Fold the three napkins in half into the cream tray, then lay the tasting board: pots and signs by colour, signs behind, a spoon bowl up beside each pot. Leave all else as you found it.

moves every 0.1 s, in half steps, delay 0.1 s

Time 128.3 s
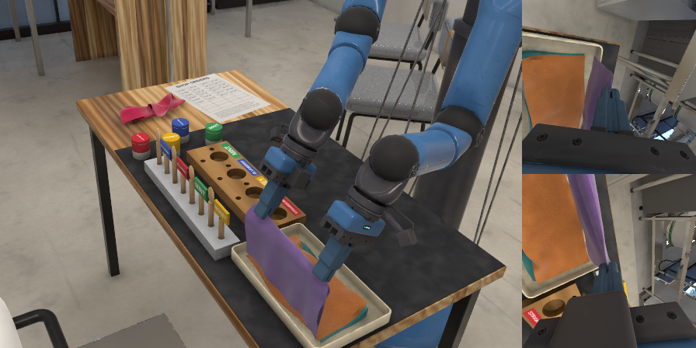C534 R509666460458587473427450454002e559602550 L534666420458587474427450454002e607632496

R505520509 L503520508
R507522509 L509520508
R509522508498500501500 L511520507497498500500
R512520508 L512520508497498502500
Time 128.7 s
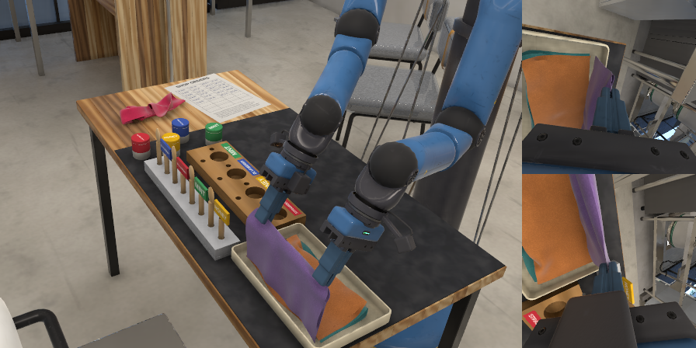C534 R510670461458587473427450453002e560604552 L535670421458587474427450454002e609633498

R515518509500500503500 L513518510
R515518509498500504500 L516516508498500501500
R515518509 L516518508497500502500
R516518510498500504500 L515518509
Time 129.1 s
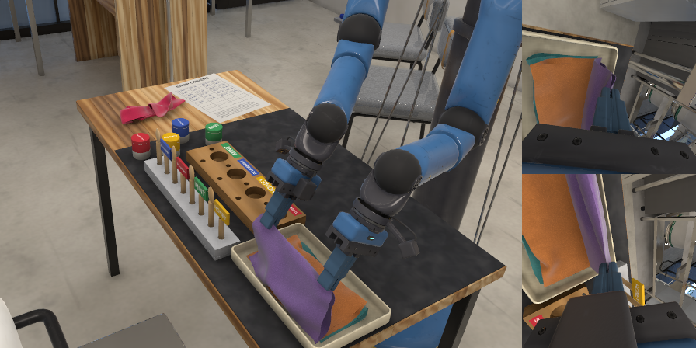C534 R513675463456586472428448454002e562607554 L538674423457586472428449454002e612635502

R516516510 L516518510500500503500
R516518510497500502500 L516516510498500504500
R515516509497500502500 L516516510497500505500
R514516512498500504500 L515516509
